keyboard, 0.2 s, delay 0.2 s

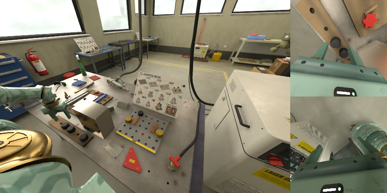R 505 355 -192, -1 100 -1, -85 -1 -53, 110. L -555 509 434, -1 100 1, 96 0 27, 64. Base. Head 33 37. Camera 607, 0 60 80, 100 0 0

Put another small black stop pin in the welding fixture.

L> f1
